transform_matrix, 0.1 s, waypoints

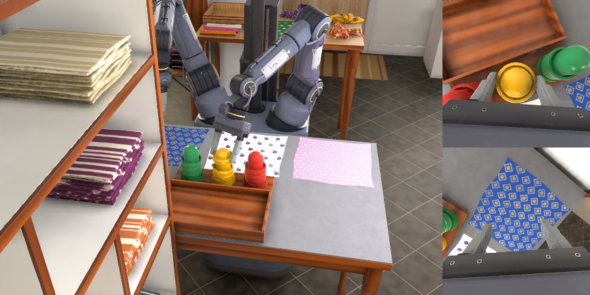R 348 -296 181, 9 -11 -99, -77 -64 0, 84. L 527 -23 114, 45 -21 -87, -43 -90 -1, 67. Base. Camera 1716 233 940, -82 -18 -55, -20 98 -2
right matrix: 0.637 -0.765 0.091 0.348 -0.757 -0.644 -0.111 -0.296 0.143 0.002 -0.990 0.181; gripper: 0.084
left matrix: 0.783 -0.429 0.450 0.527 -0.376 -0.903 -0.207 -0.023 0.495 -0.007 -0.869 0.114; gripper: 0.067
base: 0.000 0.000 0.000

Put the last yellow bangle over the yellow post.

right matrix: 0.637 -0.765 0.091 0.348 -0.757 -0.644 -0.110 -0.295 0.143 0.002 -0.990 0.182
left matrix: 0.780 -0.440 0.446 0.527 -0.384 -0.898 -0.213 -0.024 0.494 -0.005 -0.869 0.103; gripper: 0.057
